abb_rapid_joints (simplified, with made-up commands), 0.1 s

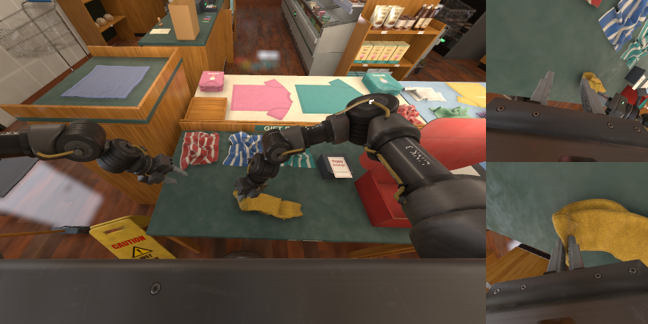R joints 82 12 -113 107 -47 -8 -21, 387 4 884, -12 35 -93, 34 -86 -37, 7. L joints 93 60 -116 127 -40 -8 -11, 431 242 971, 17 -47 -87, 30 -81 50, 45. Torso joints 818. Base. Head 0 54. Camera 123 0 1503, 58 0 -81, 0 -100 0
T_ROB_R: MoveAbsJ [81.8,12.2,-113.0,107.5,-47.4,-8.2,-21.5], v10, fine, tool0;
T_ROB_R: g_MoveTo 7.1;
T_ROB_L: MoveAbsJ [92.9,59.7,-115.6,126.9,-40.3,-8.3,-10.6], v10, fine, tool0;
T_ROB_L: g_MoveTo 45.2;
Set_torso [817.5];
Set_base [0.0,0.0,0.0];
Set_head [0.0,54.4];

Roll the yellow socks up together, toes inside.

T_ROB_R: MoveAbsJ [79.6,8.3,-113.5,102.4,-46.8,-7.4,-24.6], v300, fine, tool0;
T_ROB_R: g_MoveTo 6.1;
T_ROB_L: MoveAbsJ [92.9,59.6,-115.6,127.0,-40.3,-8.4,-10.6], v10, fine, tool0;
Set_head [-0.1,54.4];
